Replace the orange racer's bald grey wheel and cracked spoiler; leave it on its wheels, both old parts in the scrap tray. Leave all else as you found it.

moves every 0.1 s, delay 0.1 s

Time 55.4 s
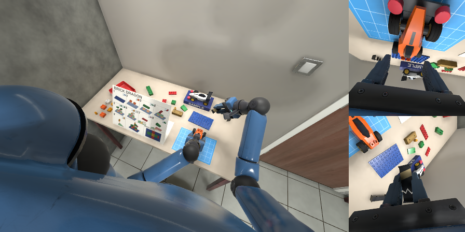C557 R560652362456574550443433548024e567643263 L536688336530570565409501541068e448653260

R508487504511489491500 L487469462495504497500
R505491502507493494500 L487472461495504496500
R502496501504497497500 L488476464495504496500
L490480470495504497500
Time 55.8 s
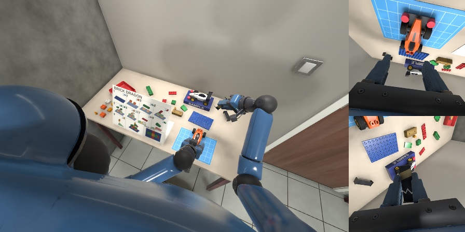C557 R564647364457571555427436525024e569642264 L530675320537572559411508545068e437651257

R500500500 L494488482497502498500
hold
hold
hold
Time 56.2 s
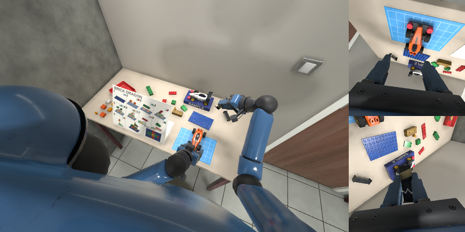C557 R564646364457571556427437524024e569642264 L528669311541573554413513548068e431649257

hold
hold
R499499499
R499499498
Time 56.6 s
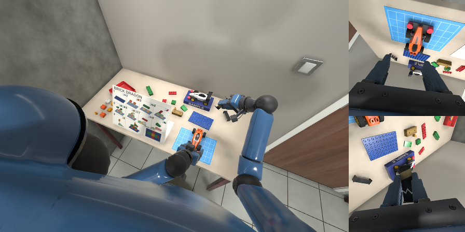C557 R564646364457571556427437524024e569642264 L528669311541574554413513548068e431650256

hold
hold
hold
B501503501
B502509504
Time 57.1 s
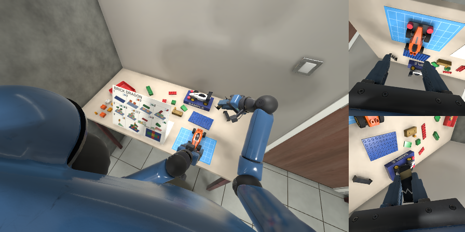C557 R564646364457571556427436524024e568643264 L527669312541573554413513548068e430650257

B504516508
B506524512
B507531516
B508538519
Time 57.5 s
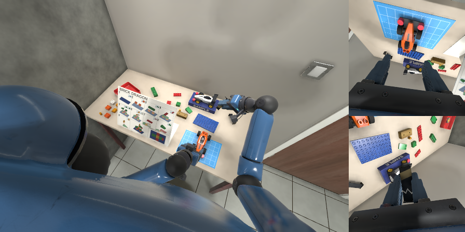C557 R563646364457571556427436524024e570643263 L527669312541573554413513548068e431650257

B510544522
B511549524
B512553527
B513557529
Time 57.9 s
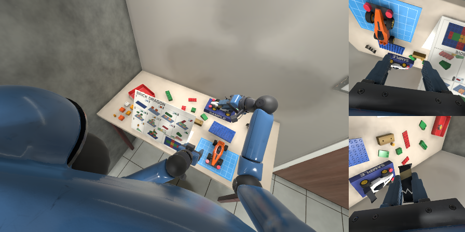C557 R564646364457571556427436524024e571642261 L527669312541574554413513548068e433650256

B514561531
B514564533
B514567534
B514568534
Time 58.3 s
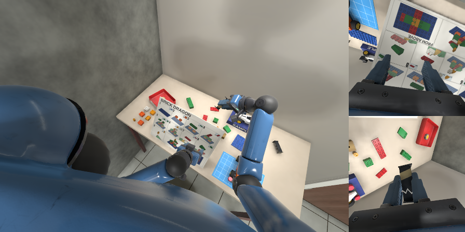C557 R564646364457571556427436524024e572642260 L527669311541574554413513548068e434650255

B515568534
B515568534
B514566533
B514564533
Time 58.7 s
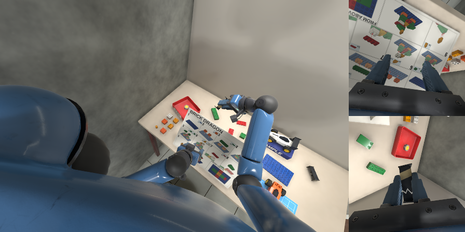C557 R564646364457571556427437524024e572642260 L528669311541574554413513548068e434650255

B514561532
B513558529
B512554527
B511550525
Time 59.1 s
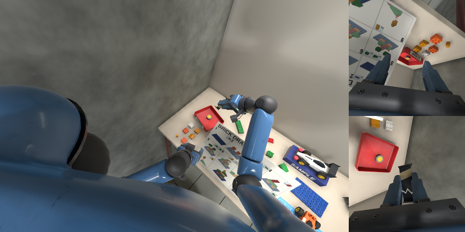C557 R564646364457571556426437524024e572642260 L528669311541574554413513548068e434649255

B510544522
B509537519
B507531516
B506524513
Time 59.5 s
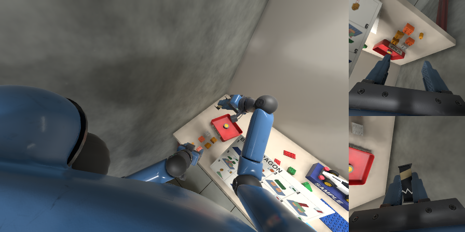C557 R564646364457571556426437524024e571642261 L528669311541573554413513548068e433649255

B504517509
B503510505
hold
hold
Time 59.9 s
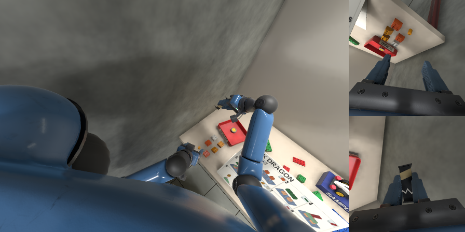C557 R564646364457571556426437524024e570642263 L528669311541573554413513548068e432649256

R504501498501498496500
R505504498502495491500
R506508499502490484500
R509511499502487478500
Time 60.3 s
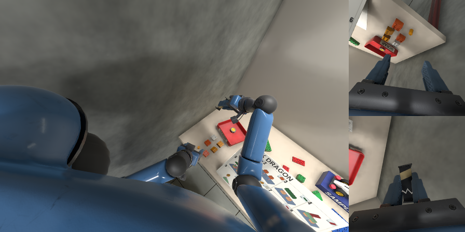C557 R565648364461574555420444519024e568643264 L527669312541573554413513548068e430650257

R511513498502484474500
R513513497502482473500
R514512496500481473500
R514512495499481473500
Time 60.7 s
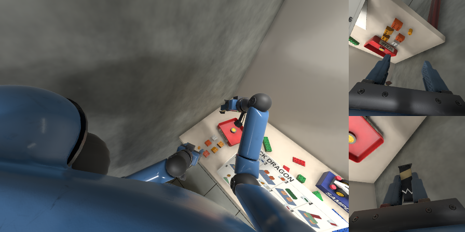C557 R571653362479584550402479494024e567642265 L528669311541573554413513548068e431650256

R513511495498480473500
R513511495497479474500
R513512495496479474500
R514513494495479475500
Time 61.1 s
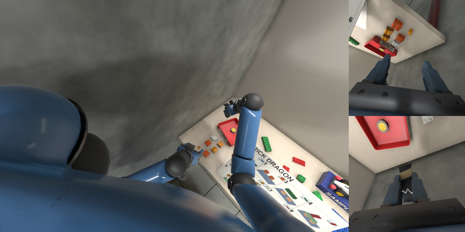C557 R577659360500590543409518463024e564642265 L528669311541573554413513548068e431650256

R514513493493479475500
R514513492492479476500
R513513492491479476500
R513514492490479476500
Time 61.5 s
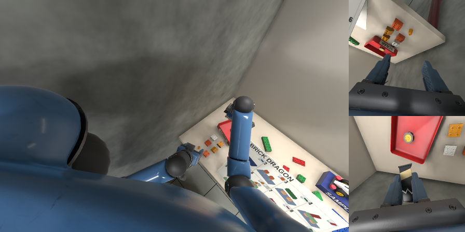C557 R583665357521590537438542434024e562643263 L528669311541574554413513548068e431650256

R514517492489479477500
R514518492488479478500
R514520491487479478500
R514522490486480478500
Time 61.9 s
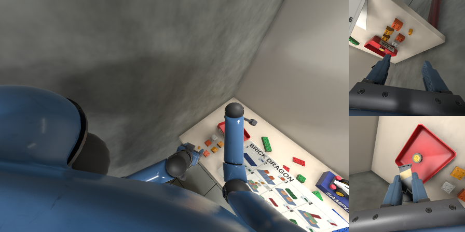C557 R589672354542585532479543412024e559645259 L528669311541573554413513548068e431650256

R514524490485481478500
R514526490485481479500
R513528490484481479500
R513531490484483480500
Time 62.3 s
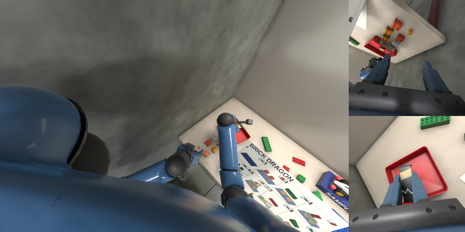C557 R596684349560575528518521404024e558648254 L528669311541573554413513548068e431650256

R510532493488488486500
R506532496492493492500
R502527498497497496500
R500520499500500499515
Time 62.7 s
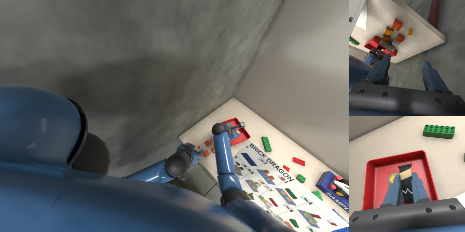C557 R599698347569567527536500407024e557649252 L528669311541573554413513548068e431650257

R499511499
R499503500
R500500500
hold
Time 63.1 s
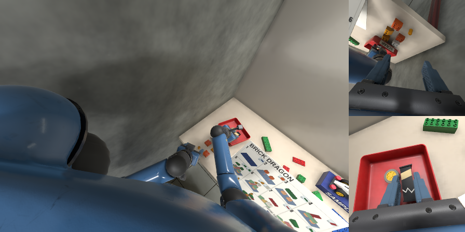C557 R599702347570567527535500406037e557649252 L528669311541573554413513548068e431650256

hold
hold
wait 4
R499500501
hold
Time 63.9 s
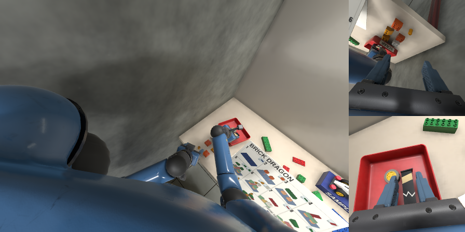C557 R599702347569567527535501406039e557649252 L528669311541573554413513548068e431650256

hold
hold
R497495498
R494489497
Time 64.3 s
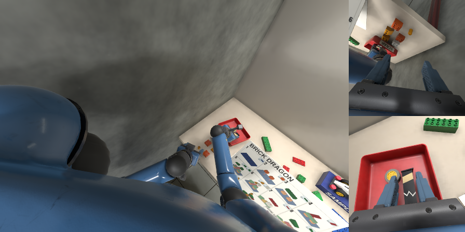C557 R599702347569567527535501406039e557648252 L528669311541573554413513548068e431650256

R490481496
R489473497501500501500
R495464501505502504500
R504458505510505507500
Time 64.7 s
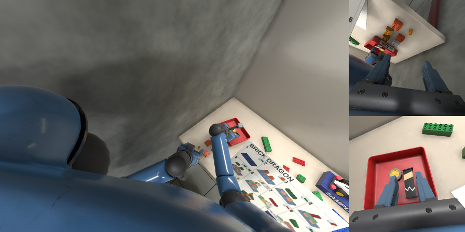C557 R595694345569567527536501407039e556649250 L528669311541573554413513548068e431650256

R514456510513506509500
R522458514514507511500
R527462517515508513500
R529465518515508513500
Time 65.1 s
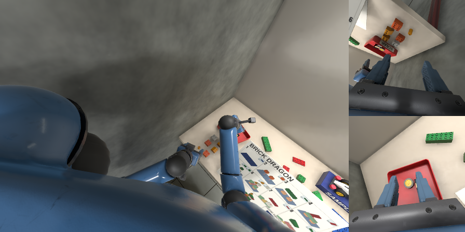C557 R600675350562571534526523406039e558649251 L528669311541573554413513548068e431650257

R525468516513507511500
R520473513510505509500
R511484507506503505500
R503494502
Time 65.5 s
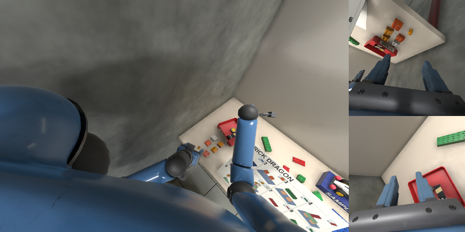C557 R612660357552574543509545411039e565645259 L528669311541574554413513548068e431650256

hold
R500500499500500500500
hold
hold
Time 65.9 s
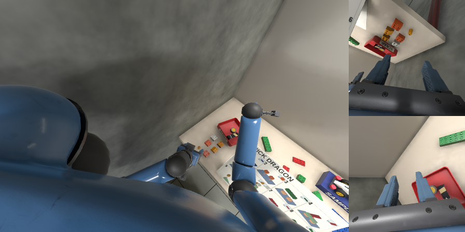C557 R612660357552574543508546412039e565645259 L528669311541573554413513548068e431650256

B499496494
B498488482
R501500499 B496479469
B494471458
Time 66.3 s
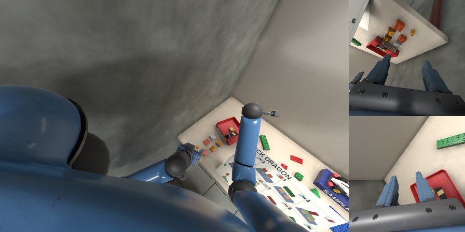C557 R613660357553573543508546411039e567645258 L528669311541573554413514548068e432649255

B491463448
B490457439
B489454433
B488452429
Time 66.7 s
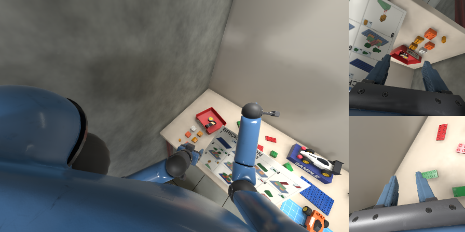C557 R612660357552574543508546412039e565645258 L528669311541574554413513548068e431649256

B487451427
B487451427
B487452430
B489456435
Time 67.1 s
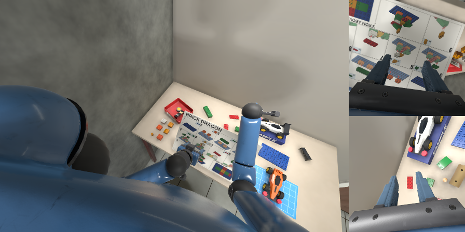C557 R612660357552574543508546412039e568645255 L528669311541574554413513548068e434650256

B491461441
B492466450
B494473461
B496482472
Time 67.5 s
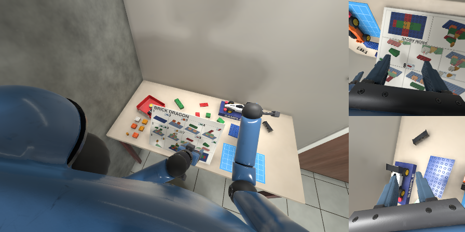C557 R612660357552574543508546412039e564645259 L527669312541574554413513548068e430650257

B498490484
B500495493
B504494490
B508486478
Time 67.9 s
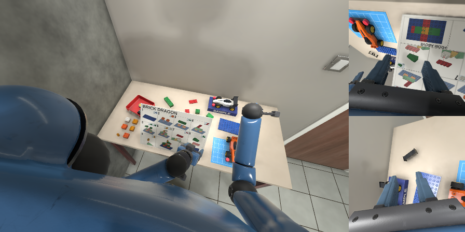C557 R612660357552574543508546412039e564645260 L527669312541573554413513548068e430650257

B511476464
B514468453
B517462443
B518457436
